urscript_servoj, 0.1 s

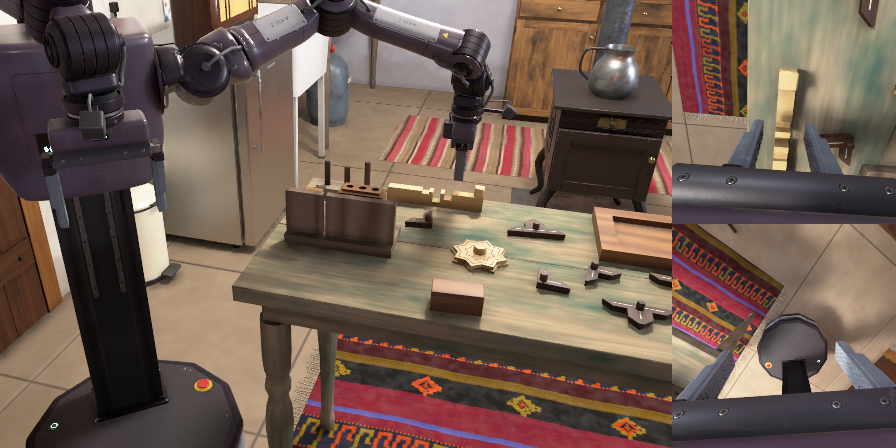R joints 159 -4 -136 96 -28 64 -163, 443 27 284, 0 0 -100, 0 -100 0, 110. L joints 28 114 -66 62 -67 35 101, 151 773 93, 0 0 -100, 78 -62 0, 44. Torso joints 643. Base. Camera 1211 7 660, -80 35 -49, 40 92 1
servoj([2.7801, -0.0616, -2.3809, 1.6669, -0.4811, 1.1208, -2.8413]) # right
rq_move(0) # right
servoj([0.4902, 1.9982, -1.1588, 1.0801, -1.1777, 0.6177, 1.7705]) # left
rq_move(154) # left
set_torso([0.643])
set_base([0.000, 0.000, 0.0000])

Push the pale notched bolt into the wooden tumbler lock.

servoj([2.7789, -0.0638, -2.3808, 1.6643, -0.4812, 1.1219, -2.8411]) # right
servoj([0.4829, 1.9921, -1.1519, 1.0720, -1.1779, 0.6170, 1.7685]) # left
set_base([0.000, 0.000, -0.0004])
